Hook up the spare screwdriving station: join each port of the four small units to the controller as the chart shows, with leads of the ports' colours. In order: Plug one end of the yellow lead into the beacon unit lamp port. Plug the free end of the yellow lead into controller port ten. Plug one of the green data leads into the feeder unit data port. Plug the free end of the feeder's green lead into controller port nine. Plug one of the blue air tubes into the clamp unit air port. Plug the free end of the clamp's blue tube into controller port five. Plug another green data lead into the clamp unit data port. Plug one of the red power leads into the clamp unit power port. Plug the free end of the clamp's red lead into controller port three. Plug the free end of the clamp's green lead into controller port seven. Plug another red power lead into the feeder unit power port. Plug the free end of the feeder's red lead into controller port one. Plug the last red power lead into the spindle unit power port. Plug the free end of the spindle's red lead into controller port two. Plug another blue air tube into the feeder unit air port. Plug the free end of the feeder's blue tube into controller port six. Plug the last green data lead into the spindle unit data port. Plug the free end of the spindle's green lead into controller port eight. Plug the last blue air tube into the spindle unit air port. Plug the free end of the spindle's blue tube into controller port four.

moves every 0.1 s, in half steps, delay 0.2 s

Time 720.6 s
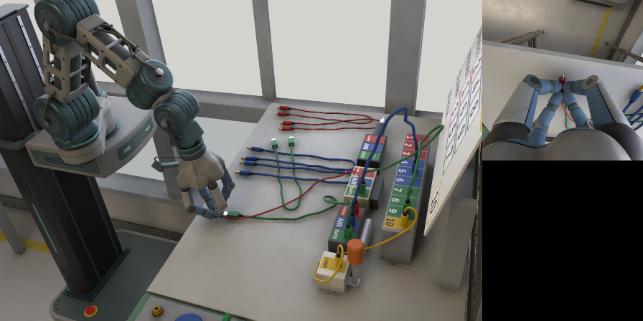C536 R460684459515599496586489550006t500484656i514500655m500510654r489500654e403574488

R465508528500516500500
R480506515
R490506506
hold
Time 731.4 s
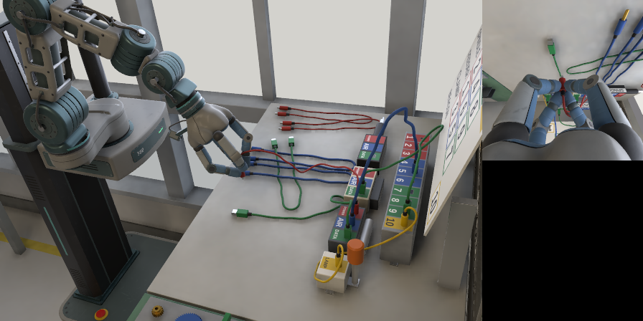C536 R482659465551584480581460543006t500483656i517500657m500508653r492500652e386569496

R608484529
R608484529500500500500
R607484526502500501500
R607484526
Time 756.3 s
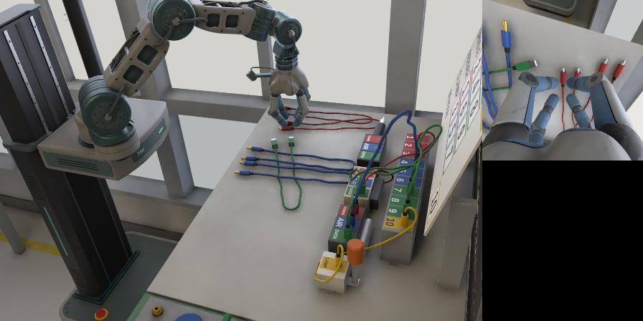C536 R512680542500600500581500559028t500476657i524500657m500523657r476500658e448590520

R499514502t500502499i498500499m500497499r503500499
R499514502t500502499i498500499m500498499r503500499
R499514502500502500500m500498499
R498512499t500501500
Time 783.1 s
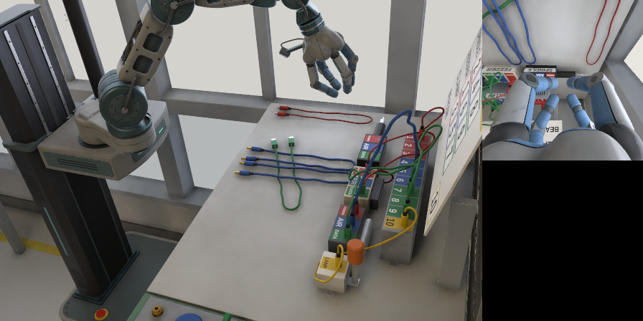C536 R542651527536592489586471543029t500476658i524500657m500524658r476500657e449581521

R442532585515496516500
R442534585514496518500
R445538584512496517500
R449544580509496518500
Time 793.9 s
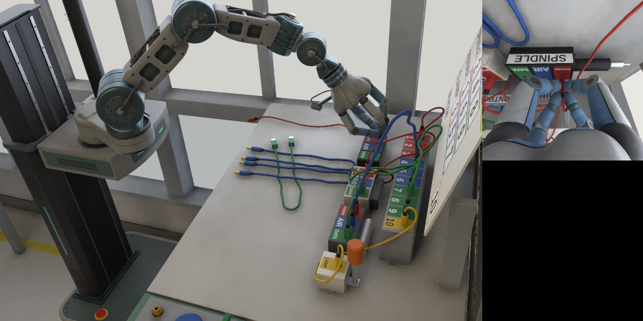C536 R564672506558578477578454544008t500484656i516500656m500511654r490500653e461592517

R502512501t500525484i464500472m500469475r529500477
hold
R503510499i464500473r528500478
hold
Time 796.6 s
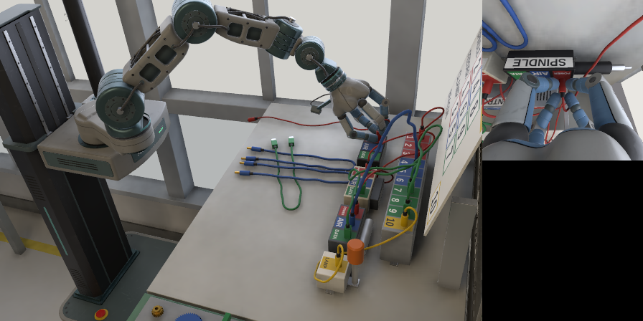C536 R564674506560577477577453544025t500477657i522500657m500521656r479500657e461592518

R487480505t500501500i499500500e484494497
R481468507i499500500m500502501r501500500
R474460512m500501500r501500500
R459466527504502506500t500504499i494500498m500493498r506500498
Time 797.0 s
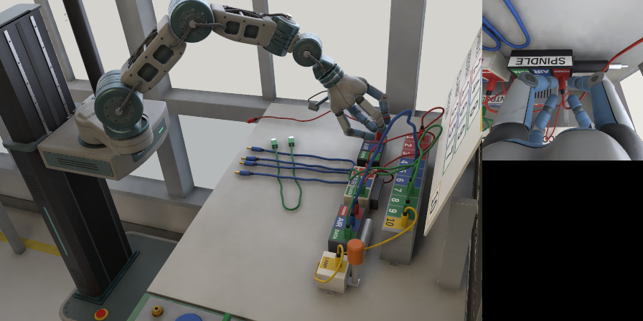C536 R562671507560577477577453544034t500475658i525500658m500527658r475500657e459592517

R441476541510506511500t500501500i499500500m500496500r501500500
R428488554513506515500m500497500
R423500561516508517500
R419506564517508519500
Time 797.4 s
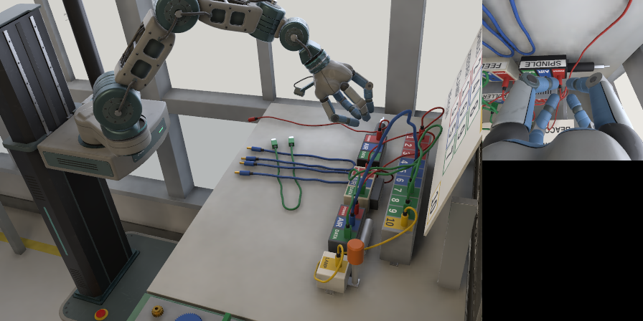C536 R552664514556580479580455540028t500477657i522500657m500524657r478500657e452585518

R419506564517508519500
R418504565517508519500
R418504565517508521500
R418506565517508521500
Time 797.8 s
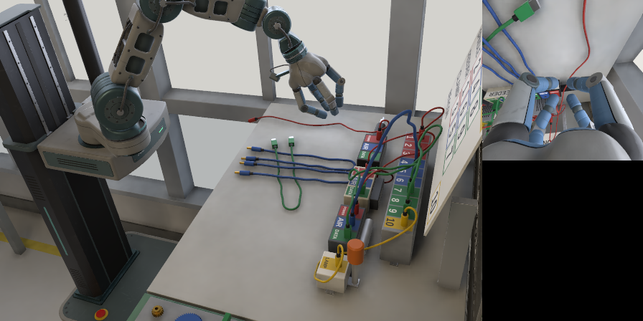C536 R535665528545589487587461530028t500476658i523500658m500524658r476500657e443579520

R418506565517508519500
R418506565517506519500
R419506564517506519500
R421506564517508519500
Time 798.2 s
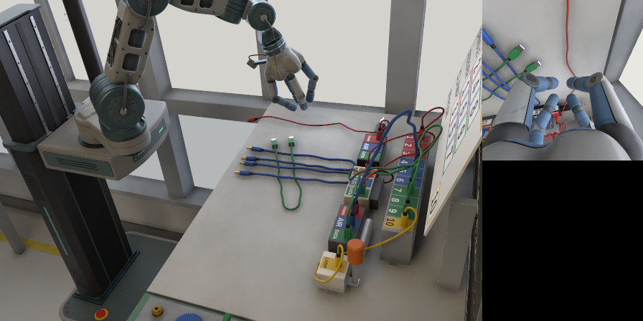C536 R517666542532595496593470520028t500476658i523500658m500524658r476500657e436575521

R421510564517508521500
R425522560511506523500e495504506
R434538555505504522500
R446552543499504522500
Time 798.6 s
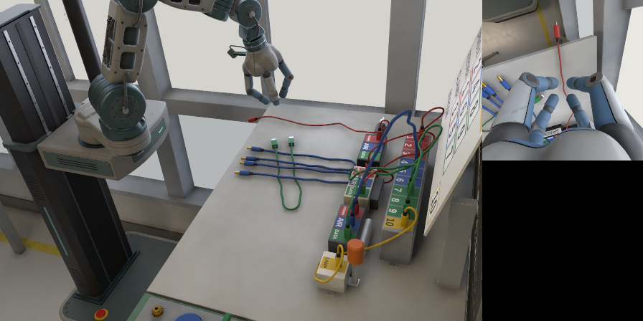C536 R499668555519598505597481512028t500476658i523500658m500524658r476500657e431573520

R459560536492502521500
R472554527492500516500
R482540516494500513500
R490522506
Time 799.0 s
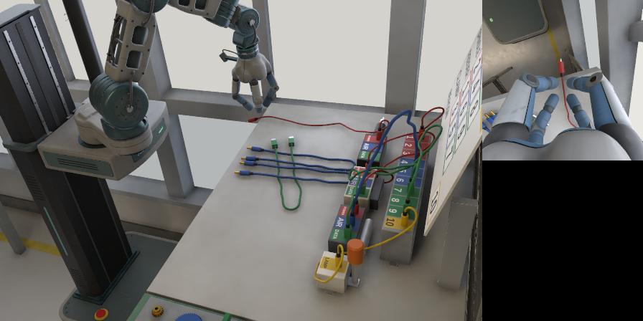C536 R489679564504600502599496510028t500476658i523500658m500524658r476500657e435576526

R496508503499500502500
hold
hold
R500500500494498493500
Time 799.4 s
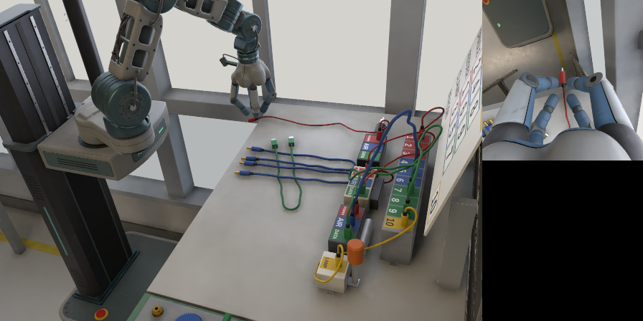C536 R487684566500600500599500510028t500476658i523500658m500524658r476500657e438578530

R496502503489498486500
R492504507485498480500
R490506506481496474500
R490506506479496470500
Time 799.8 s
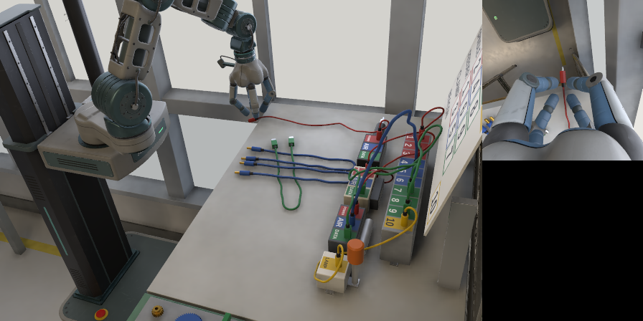C536 R486684566507600495599494511028t500476658i523500658m500524658r476500657e437577532

R490506506477496469500
R492506507475496468500
R492506507475496468500
R490508506477496469500
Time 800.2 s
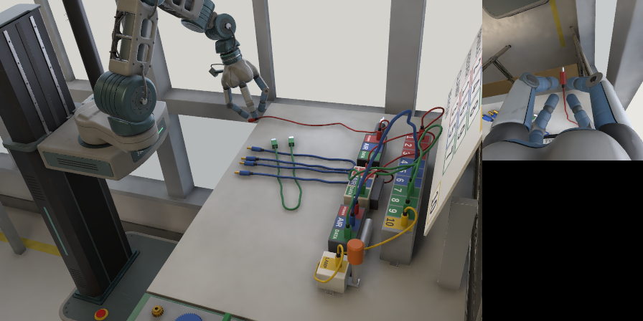C536 R485685567527594480596476517028t500476658i523500658m500524658r476500657e432577539

R490508506479496470500
R493506506480496473500
R496506505484496477500
R504516497491498487500
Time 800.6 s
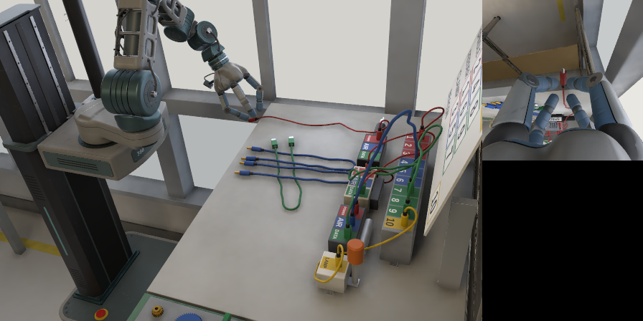C536 R484686568547582467588459525028t500476658i523500658m500524658r476500657e428580551

R511522492
R510516494498500499500
hold
hold
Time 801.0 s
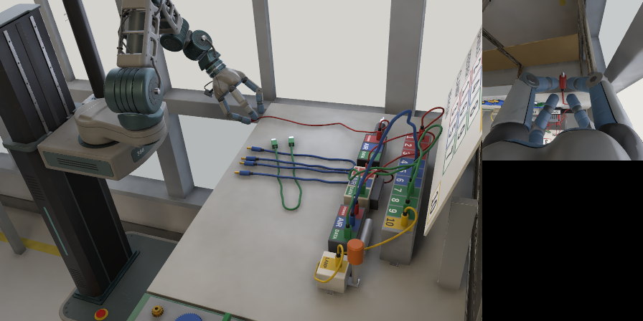C536 R485690567554575463584454528028t500476658i523500658m500524658r476500657e427584560

R498500499t500505500i495500500m500495500r505500500
hold
Rt500505500i495500500m500495500r505500500
Rt500502499i496500498m500495498r503500498
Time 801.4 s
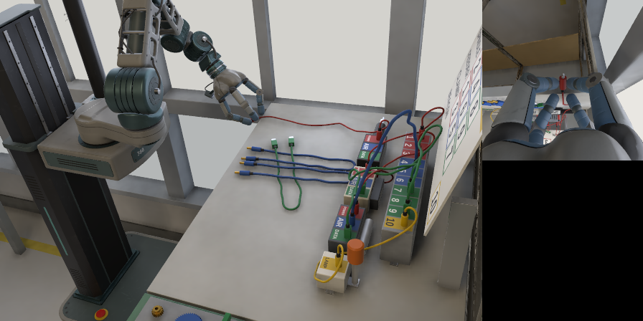C536 R485690567554575463584454529025t500479658i522500658m500522658r478500658e428585560

Rt500502498m500494497r502500498
R501498498504498506500t500504498i494500497m500492497r504500498
R504494497507494512500m500495498
R504490495510490520500
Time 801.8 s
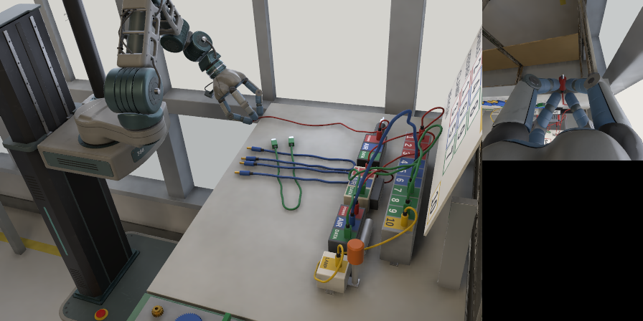C536 R485690567554576463584454529019t500481657i520500657m500518657r483500656e428584560

R503488493514488527500
R503486493515486529500
R506486492515486529500
R505488494516486527500
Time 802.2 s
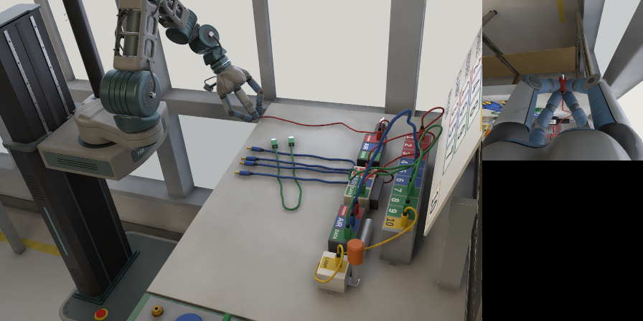C536 R486688566544586474588465532014t500481657i519500657m500515655r485500655e429579550

R507488494515488525500
R508490493512490521500
R512494493508494515500
R517498488
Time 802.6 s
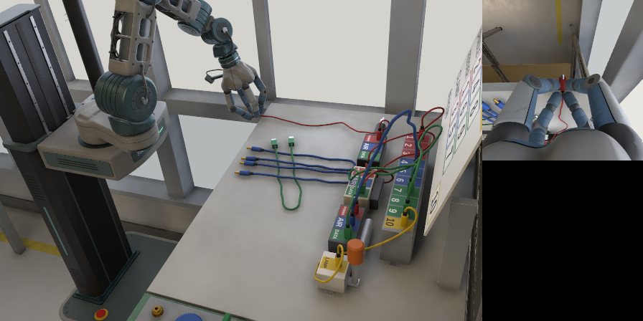C536 R486686565528595487590478538014t500481657i519500657m500515655r485500655e431575538

R520502485
R516506490500500496500
R506510496496500489500
R497512501492500483500
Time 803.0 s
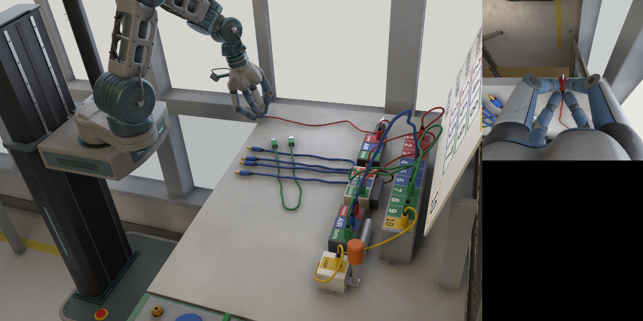C536 R490685563524596490590481539014t500481657i519500657m500515655r485500655e433575534

R494514504490500475500e481512526
R495514502487500472500e479516534
R496512500488500470500e483512541
R498510499490500475500
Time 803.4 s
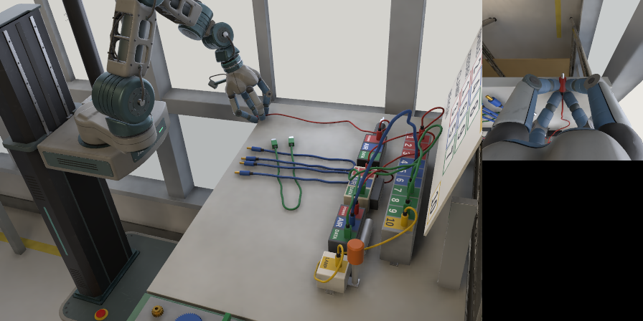C536 R490687563538591484587471540015t500481657i519500657m500515656r485500655e431577537

R500508500492500483500
R500502500495500491500
hold
hold
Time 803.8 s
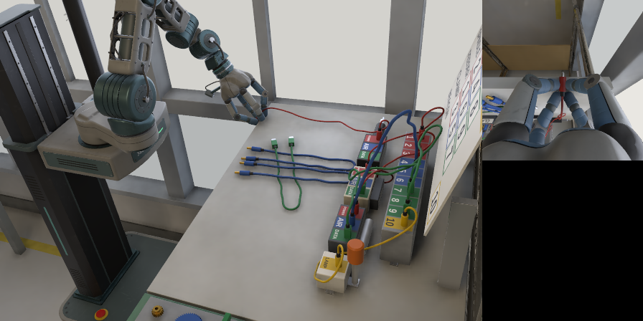C536 R489689563551583479582461543015t500481657i519500657m500515655r485500655e428579545

R501500498
R501498498t500509496i486500494m500491496r509500496
R498496499502500501500t500518490i472500484m500478487r522500487
R497494501t500527483i461500472m500467476r533500476
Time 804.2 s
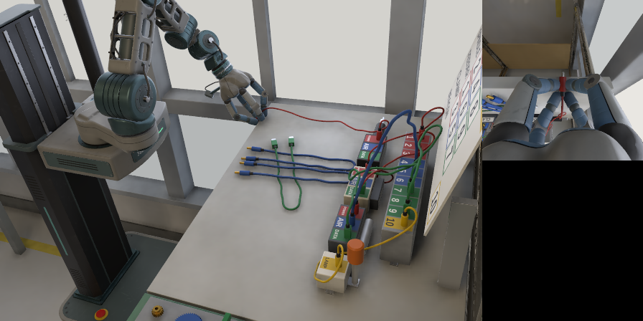C536 R489688563551583478581461543015t500481657i519500657m500515655r485500655e428579545

R497492501501500503500t500522487i467500478m500475482r525500482
R499484502500500504500t500519490i471500482m500483488r517500488
R500474500502500505500
R504466497502500505500
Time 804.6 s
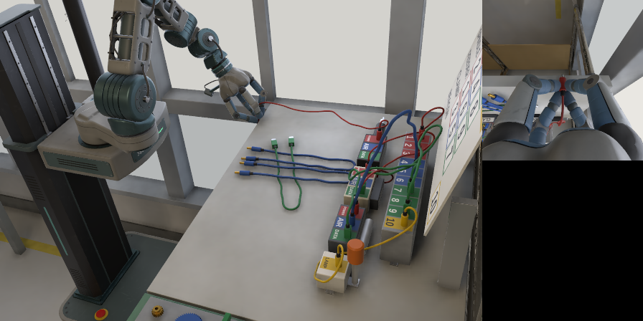C536 R489687563550584479582462542006t500483656i517500657m500508652r492500652e428578544

R509462495502500505500
R525460490500500500500
R538462485496500494500
R538470485497500492500
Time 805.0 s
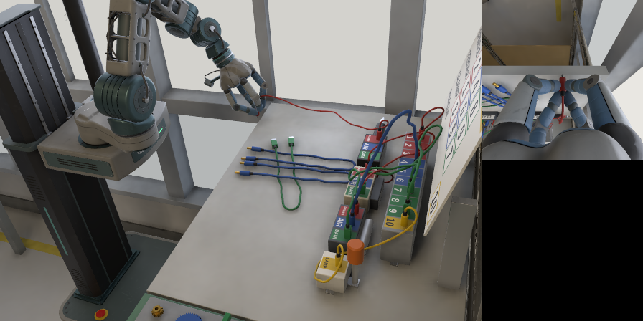C536 R490680562547586481583464542007t500483656i518500657m500509653r491500653e427575538

R530478488497500492500
R517486492
hold
hold
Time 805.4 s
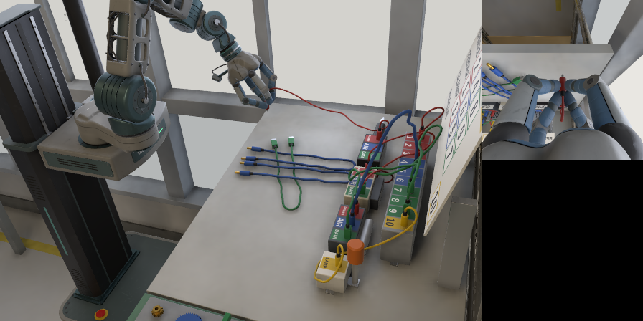C536 R498674559551583479581461543007t500483656i518500657m500509653r491500653e427574536

R500500500
R503496499
R511482496
R521464488
R538448471
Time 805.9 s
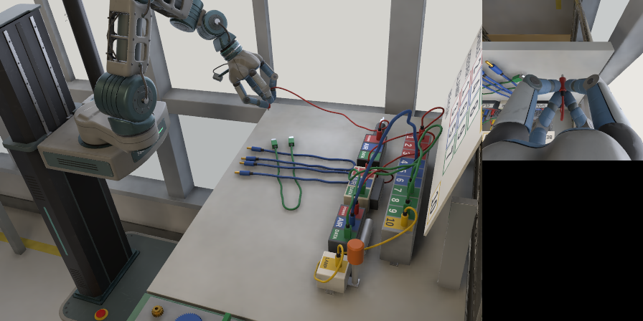C536 R498673559552583479581460543007t500483656i518500657m500509653r491500653e427574536

R552442456
R561456436499500497500t500520489i469500480m500479486r520500486
R564472424500500496500t500522487i466500477m500476483r523500483
R565480418500500496500t500525485i463500473m500473479r527500480
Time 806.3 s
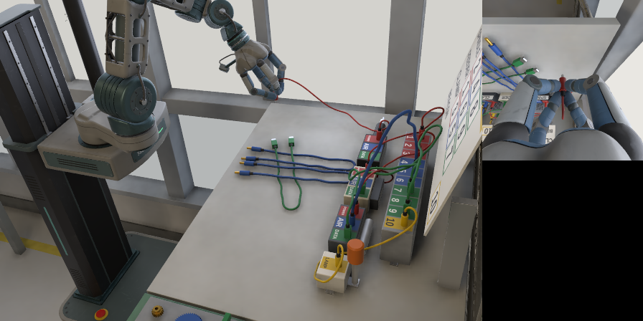C536 R506663554552583479581460543007t500483656i518500657m500509653r491500653e427572530

R566480416500500496500t500526483i461500471m500471477r528500477
R564482415498500495500r528500478
R564482415
R565482418500500496500
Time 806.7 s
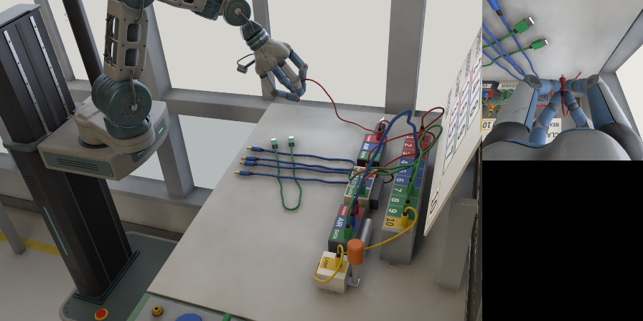C536 R520658537554582478580459543006t500484656i517500657m500509653r492500653e429572523

R565484418500500496500
R563484417500500496500
R563482417500500496500
R565482418500500496500
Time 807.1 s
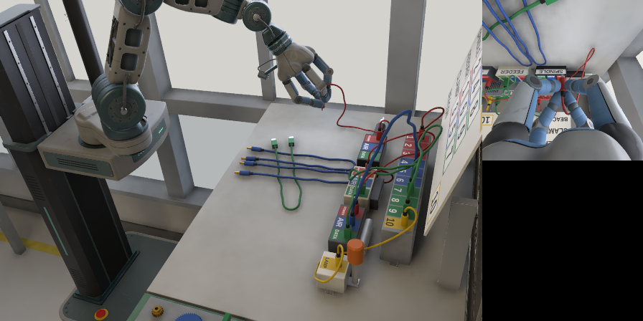C536 R534654519555580478579457543006t500484656i517500657m500509653r492500653e435574518

R569486420500500496500
R570490427500500496500e546532473
R571492434
R570496440499500497500
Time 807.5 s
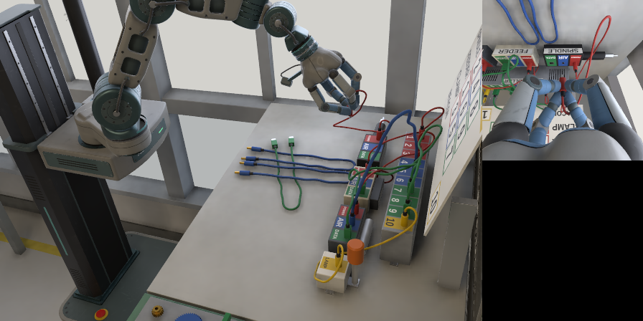C536 R548651501557579477578456543006t500484656i517500657m500509653r492500653e443578513

R573502453
R575508462499500497500
R574512469
R564518477
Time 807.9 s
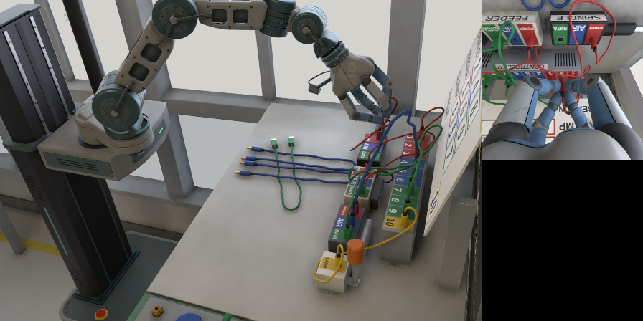C536 R563650487558578477578455543006t500484656i517500657m500509653r492500653e455586508

R550522484
R534526489
R523526493
R513518500t500523486i464500474m500474480r525500481
